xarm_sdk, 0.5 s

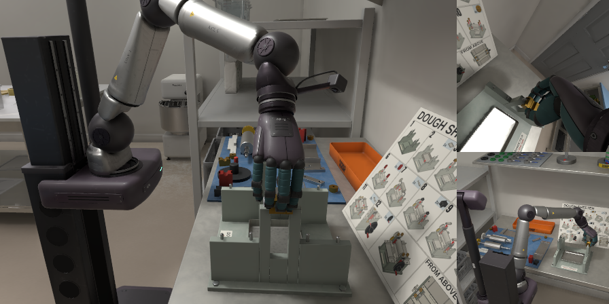R 493 -338 177, -5 10 -99, 9 -99 -10, 21, tips 15 30 124, 21 66 125, 4 65 125, -12 63 121, -28 64 109. Base. Camera 450 -843 439, -9 94 -34, 100 8 -2
arm.set_servo_cartesian([492.9, -338.2, 176.5, -174.0, 2.4, 5.4])
arm.set_gripper_position(185)
arm.move_thumb(15.5, 29.8, 123.5)
arm.move_index(21.0, 66.1, 124.9)
arm.move_middle(4.3, 65.4, 124.9)
arm.move_ring(-12.3, 63.2, 121.4)
arm.move_little(-28.0, 63.5, 109.2)
base.move(0.0, 0.0, 0.0)

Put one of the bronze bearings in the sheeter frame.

arm.set_servo_cartesian([492.9, -338.4, 127.4, -174.0, 2.4, 5.4])
arm.set_gripper_position(55)
arm.move_thumb(15.7, 40.9, 120.5)
arm.move_index(20.3, 58.8, 123.0)
arm.move_middle(4.5, 63.5, 123.6)
arm.move_ring(-12.1, 61.3, 120.8)
base.move(-0.1, -0.1, 0.0)
